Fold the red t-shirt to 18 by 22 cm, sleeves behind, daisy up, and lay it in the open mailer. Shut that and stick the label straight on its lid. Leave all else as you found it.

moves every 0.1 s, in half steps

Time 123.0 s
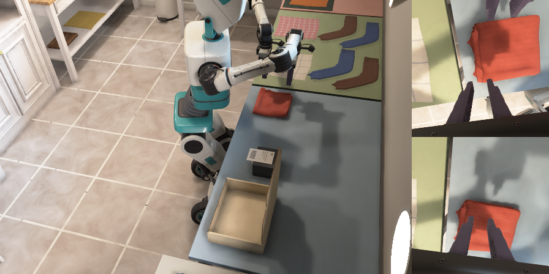C544 R585831684495600497471495404030e562752619 L557836709502600495471495404030e545765787

R489484451500500500500 L500500494502500502500
R489484447502500500500 L498500494502500502500
R486482443 L497498490504500500500
R484482441502500500500 L497498488504500500500
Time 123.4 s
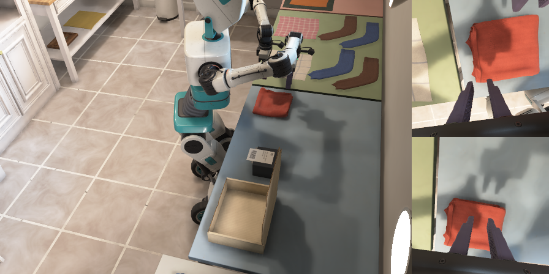C544 R582828672496600498471497404030e560749606 L557836707501600497471497404030e547765784

R482480439 L497500488504500502500
R482482435502500500500 L497500488
R482482433 L497500486504500500500
R482482433502500500500 L497500482504500500503
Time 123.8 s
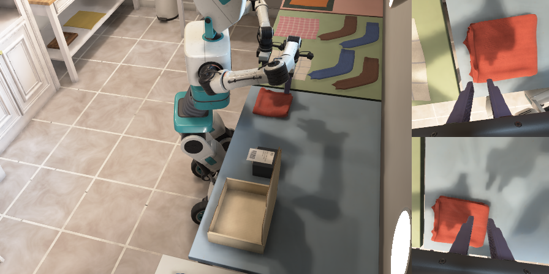C544 R579824658497600500471499404030e554747590 L556836704500600500471500404030e550764780

R482484433 L498502474
R480484433500500500497 L500502466502500500505
R478486433500502500497e458496440 L501504456504500500500
R478486433 L503508448
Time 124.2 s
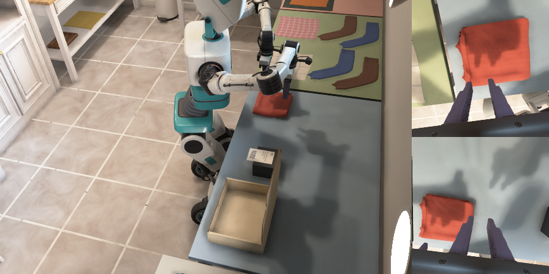C544 R574820643498600502471501404028e546747576 L556837696500600502471502404035e554763771

R476486433 L504510440502500498500
R476486435498500500500 L506512434502500498505
R476488437 L506512432
R474488439498502500500 L506514434502500500500
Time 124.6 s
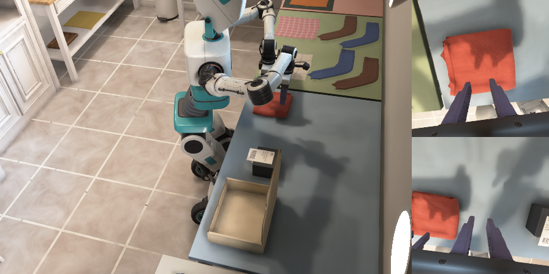C544 R569817629498600501470501404027e536749564 L557840681501600504471504404040e560764755

R472488444 L506514437502500498500
R475490445498500500497 L506514441502500498504e506500436
R475492449498500500500 L505514450
R475492453498502500496 L503514458502500498500
